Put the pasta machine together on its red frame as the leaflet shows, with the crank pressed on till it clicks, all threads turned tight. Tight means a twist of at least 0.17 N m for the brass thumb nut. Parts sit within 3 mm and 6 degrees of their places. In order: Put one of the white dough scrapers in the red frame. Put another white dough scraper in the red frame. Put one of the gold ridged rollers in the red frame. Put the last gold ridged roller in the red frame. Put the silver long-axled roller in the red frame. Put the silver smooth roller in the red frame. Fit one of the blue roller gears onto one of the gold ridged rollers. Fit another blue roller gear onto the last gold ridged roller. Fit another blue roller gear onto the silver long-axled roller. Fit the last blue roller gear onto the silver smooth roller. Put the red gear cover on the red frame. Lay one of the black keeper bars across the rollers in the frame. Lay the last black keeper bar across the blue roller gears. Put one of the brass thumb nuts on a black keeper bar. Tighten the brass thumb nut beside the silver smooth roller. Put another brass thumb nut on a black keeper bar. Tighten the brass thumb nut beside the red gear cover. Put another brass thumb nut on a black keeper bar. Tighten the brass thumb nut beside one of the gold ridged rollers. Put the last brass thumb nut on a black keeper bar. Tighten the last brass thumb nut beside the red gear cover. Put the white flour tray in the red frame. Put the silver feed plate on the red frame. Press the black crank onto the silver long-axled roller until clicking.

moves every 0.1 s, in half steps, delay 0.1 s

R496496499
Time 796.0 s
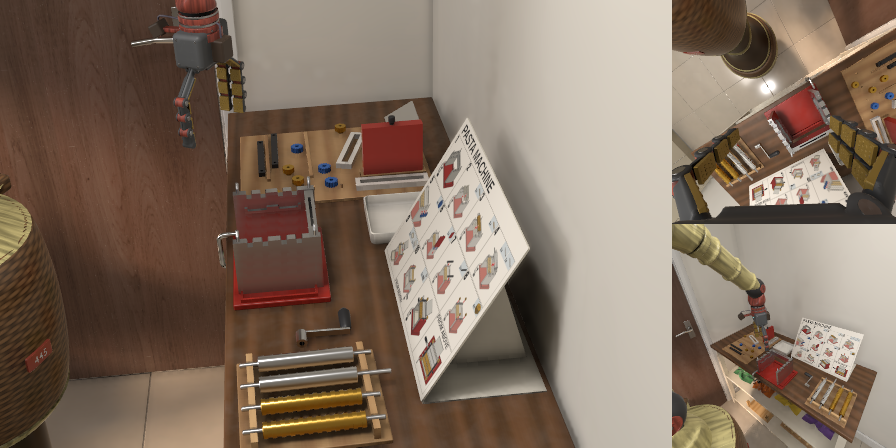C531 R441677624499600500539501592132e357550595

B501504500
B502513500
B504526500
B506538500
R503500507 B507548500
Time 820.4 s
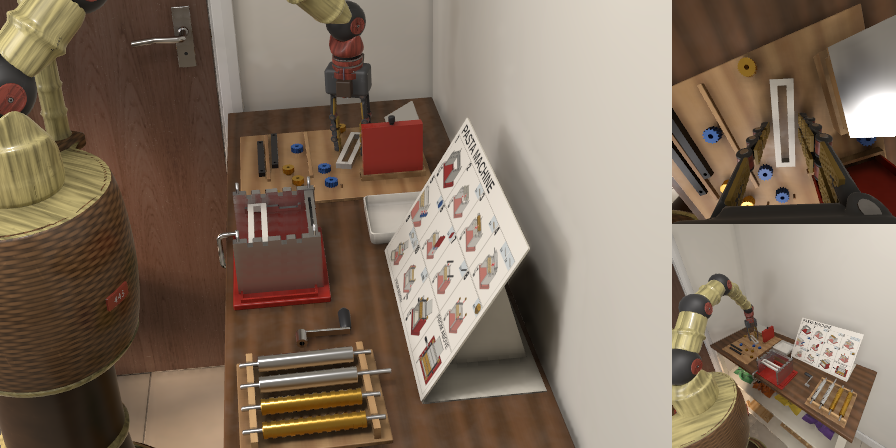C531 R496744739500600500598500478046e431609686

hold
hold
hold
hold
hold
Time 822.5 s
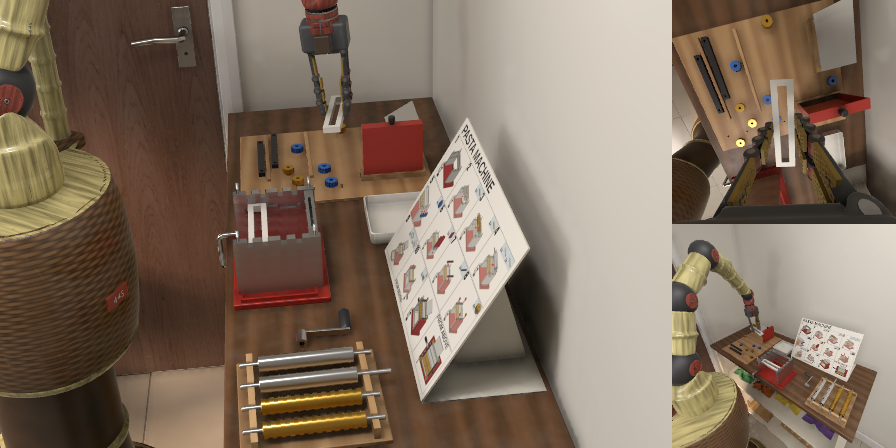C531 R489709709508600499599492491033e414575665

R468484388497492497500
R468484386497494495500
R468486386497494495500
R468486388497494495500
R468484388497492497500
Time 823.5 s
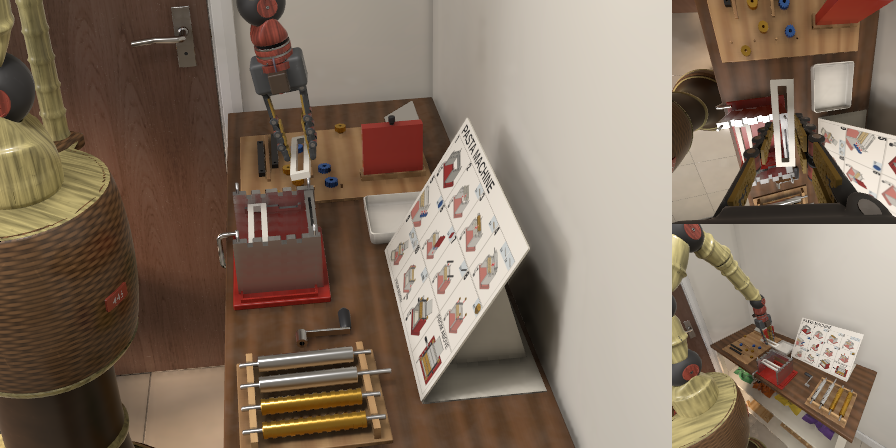C531 R473702652516599499599484504033e393557636

R470504389495492495500
R476524415497492497500
R488548454497494497500
R495552487
R498536500
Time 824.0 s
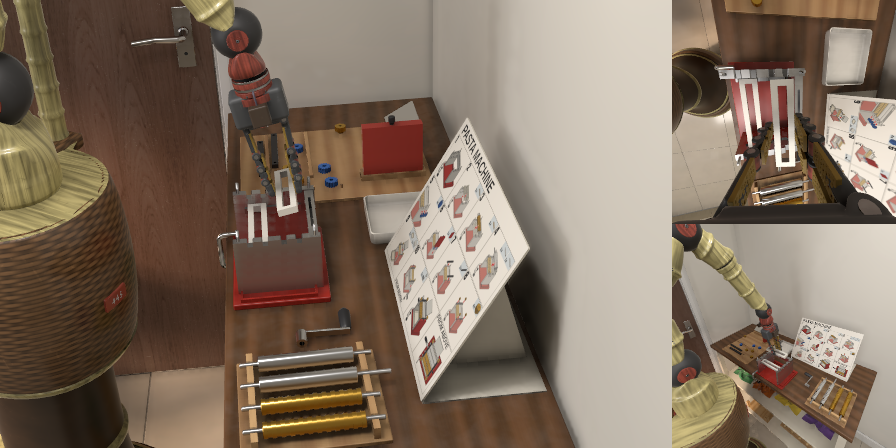C531 R468709631519598498598481511033e389556627

R498514502
R496502499
hold
hold
hold
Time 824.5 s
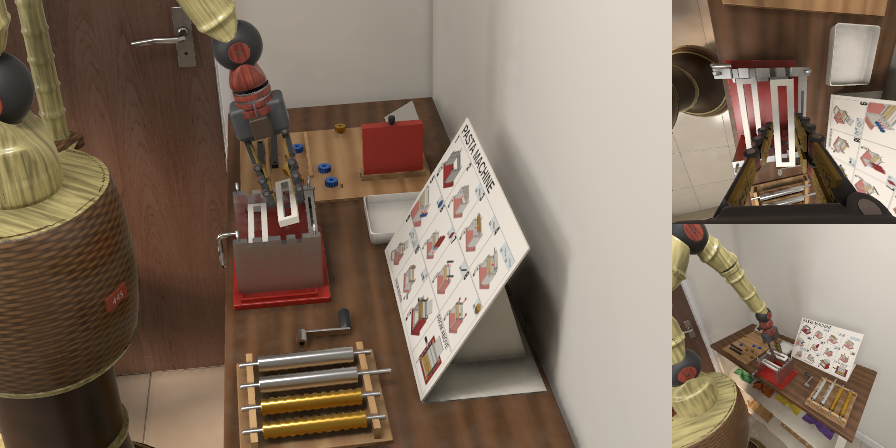C531 R468712632519598498598481511033e393558628

hold
hold
hold
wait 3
R498504500
R498512500
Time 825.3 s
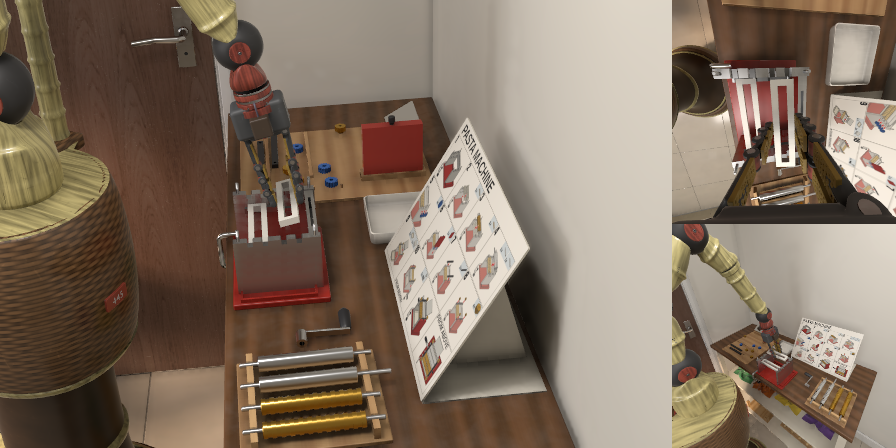C531 R468712632519598498598481511033e393559628

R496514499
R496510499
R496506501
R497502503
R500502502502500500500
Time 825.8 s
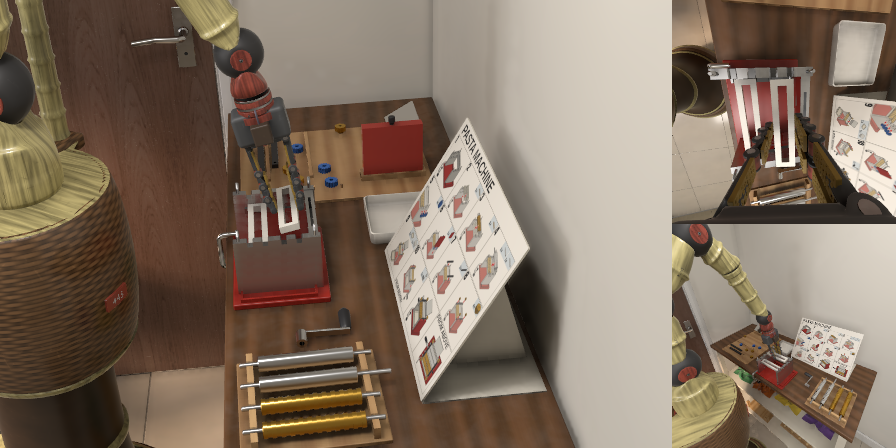C531 R468716632519598498598481511033e395560628

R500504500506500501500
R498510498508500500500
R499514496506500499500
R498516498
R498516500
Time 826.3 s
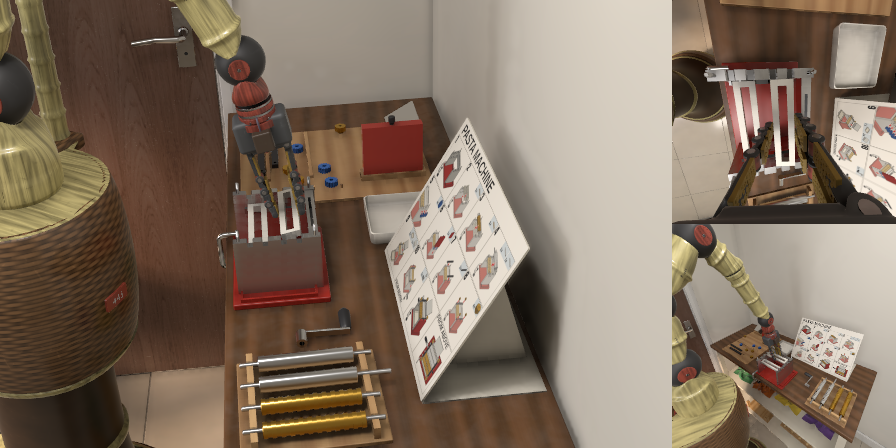C531 R468719632519598502598481510033e398561627

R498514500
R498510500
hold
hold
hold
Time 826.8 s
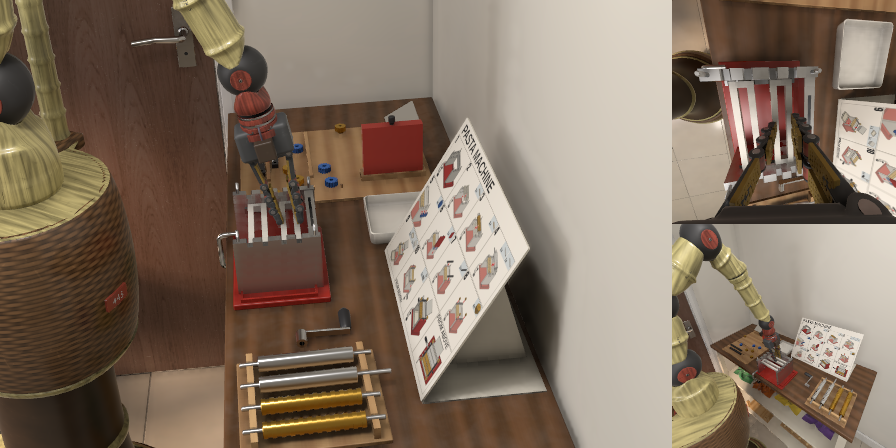C531 R469722632519598502598481510023e401563627

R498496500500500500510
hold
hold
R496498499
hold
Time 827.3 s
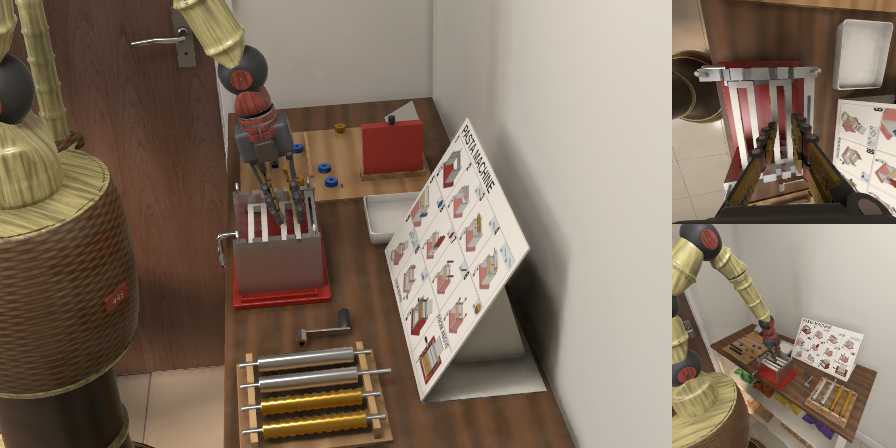C531 R469722632519598502598481510024e401563627

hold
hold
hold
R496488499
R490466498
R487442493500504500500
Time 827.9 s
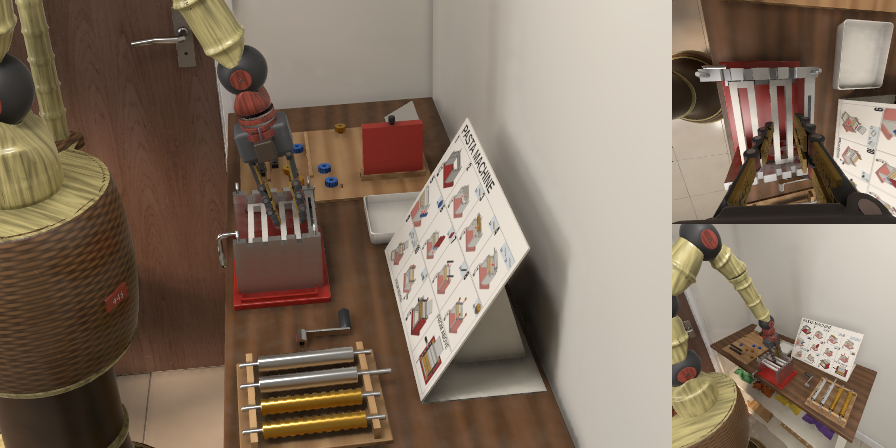C531 R468722632518598502598481510033e401563627

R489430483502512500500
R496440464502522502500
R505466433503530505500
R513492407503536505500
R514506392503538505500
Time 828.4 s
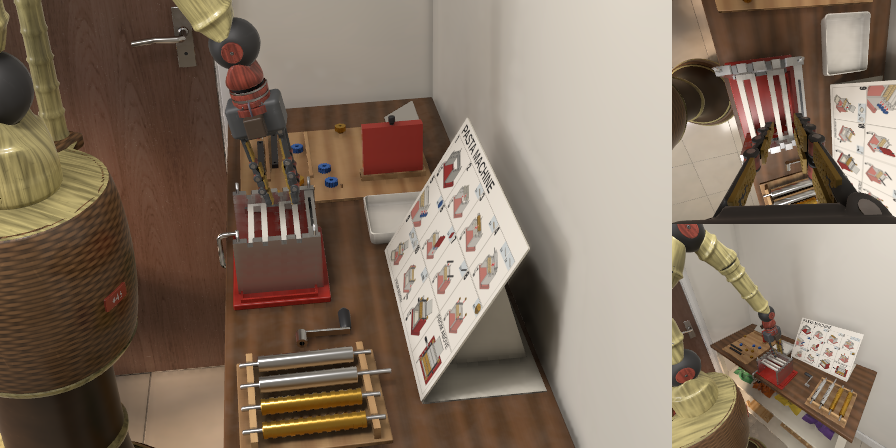C531 R467708625518598501598482496033e391557624

R513508388503540505500
R511508388501540504500
R511508388501540504500
R511508388501540504500
R513508388501540504500
